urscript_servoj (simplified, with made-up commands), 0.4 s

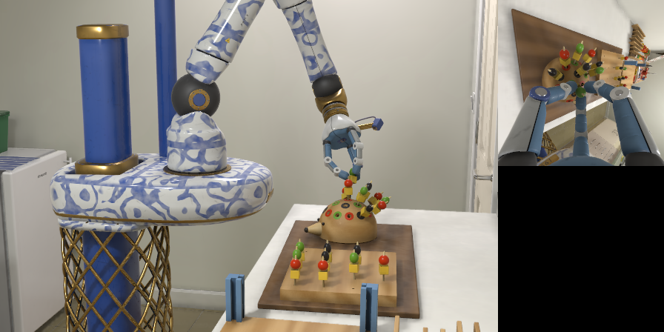R joints -25 24 6 133 114 -54 16, 421 7 143, 31 -64 -70, -42 -75 51, 14, tips 0 -15 146, 12 7 146, -13 8 146. Torso joints 571. Base. Camera 558 -1656 503, -22 96 -20, 98 22 -1
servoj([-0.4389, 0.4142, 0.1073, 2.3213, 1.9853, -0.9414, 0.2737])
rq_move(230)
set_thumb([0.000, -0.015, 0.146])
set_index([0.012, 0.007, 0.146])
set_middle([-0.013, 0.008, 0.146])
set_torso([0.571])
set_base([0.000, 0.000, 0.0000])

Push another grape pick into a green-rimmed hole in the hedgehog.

servoj([-0.4319, 0.4361, 0.1003, 2.3195, 1.9757, -0.9286, 0.2824])
rq_move(255)
set_thumb([0.000, -0.009, 0.144])
set_index([0.010, 0.005, 0.145])
set_middle([-0.007, 0.002, 0.143])
